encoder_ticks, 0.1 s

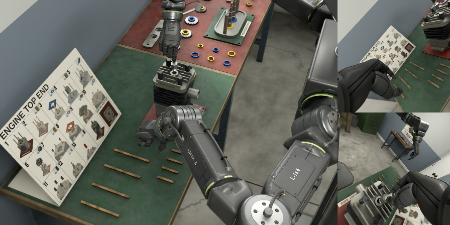R joints 101 29 -99 77 133 -71 -64, 533 -49 1088, 0 0 -100, -26 96 0, 1, tips 14 28 104, 14 48 106, 6 37 55, -8 35 49, -18 34 45. L joints 124 82 -120 128 75 -59 36, 453 288 1071, 0 0 -100, -96 26 0, 14, tips 13 -20 105, 13 -58 106, 5 -36 62, -8 -34 56, -18 -33 50. Torso joints 759. Base. Camera 150 930 1954, 26 -63 -73, -92 -38 1
3193,2378,927,2924,3556,1245,1317,1,14,28,104,14,48,106,6,37,55,-8,35,49,-18,34,45,3456,2983,688,3510,2904,1379,2455,14,13,-20,105,13,-58,106,5,-36,62,-8,-34,56,-18,-33,50,759,0,0,2048

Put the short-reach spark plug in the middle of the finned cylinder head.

3190,2385,930,2934,3555,1256,1315,0,15,33,103,14,43,104,6,37,55,-8,36,48,-17,34,45,3456,2983,688,3510,2904,1378,2455,14,13,-21,105,13,-58,106,5,-36,62,-8,-34,55,-17,-33,50,759,0,0,2048
